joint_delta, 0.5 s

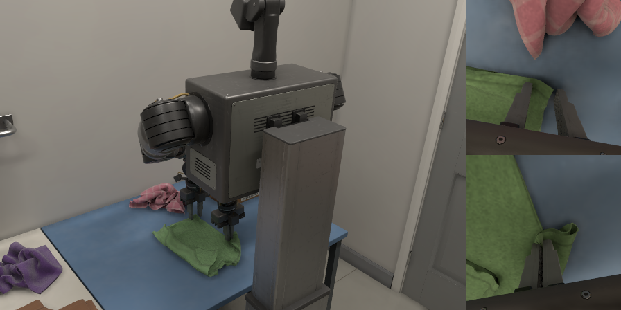R joints 63 3 -122 105 -70 -34 16, 281 -90 819, 0 -8 -100, -1 -100 8, 2. L joints 58 -15 -94 43 -68 -23 -31, 470 -68 819, 0 -2 -100, 8 -100 2, 30. Torso joints 894. Base. Camera -796 727 1755, 72 -55 -41, -59 -81 4

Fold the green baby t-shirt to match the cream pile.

R500500500500500500499499 L495496495486510503490500 B500500500
